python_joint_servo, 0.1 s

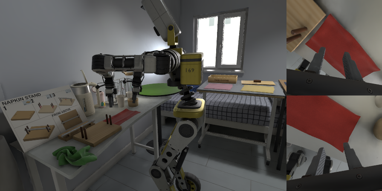R joints 91 22 -110 122 -116 81 75, 356 -58 870, 28 -7 -96, 48 -85 21, 40. L joints 94 19 -112 87 94 -73 -90, 465 73 870, 0 6 -100, 39 -92 -5, 40. Torso joints 406. Base. Camera -188 1001 1240, 39 -88 -28, -92 -38 -7
right.servo_j([1.585, 0.382, -1.919, 2.132, -2.016, 1.414, 1.303])
right.gripper.move(0.040)
left.servo_j([1.649, 0.332, -1.950, 1.524, 1.638, -1.274, -1.576])
left.gripper.move(0.040)
torso.move(0.406)
base.move(0.000, 0.000, 0.000)

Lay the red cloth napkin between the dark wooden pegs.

right.servo_j([1.503, 0.271, -1.906, 2.131, -2.184, 1.532, 1.748])
left.servo_j([1.588, 0.264, -1.895, 1.393, 1.684, -1.294, -1.940])
left.gripper.move(0.043)
